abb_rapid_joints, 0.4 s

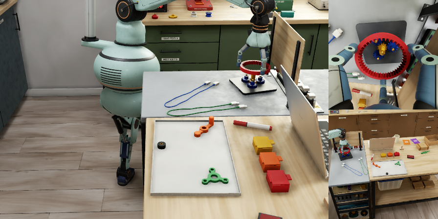R joints 104 60 45 8 77 -22, -181 -669 977, -1 0 -100, 11 -99 0, 119, tips 0 -69 147, 58 32 147, -58 33 147. Torso joints 262. Base. Camera -1751 -966 1621, 80 37 -48, 42 -91 0
MoveAbsJ [104.0,60.4,44.6,8.2,76.8,-22.3], vmax, fine, tool0;
g_MoveTo 118.8;
Set_thumb [0.0,-69.4,147.2];
Set_index [57.7,32.3,146.7];
Set_middle [-57.9,33.2,146.8];
Set_torso [262.1];
Set_base [0.0,0.0,0.0];

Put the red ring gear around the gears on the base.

MoveAbsJ [103.4,60.3,49.3,8.4,72.2,-22.4], vmax, fine, tool0;
g_MoveTo 104.0;
Set_thumb [0.0,-52.9,148.8];
Set_index [34.2,19.8,146.8];
Set_middle [-34.3,21.9,146.8];
Set_base [-0.1,0.2,0.0];
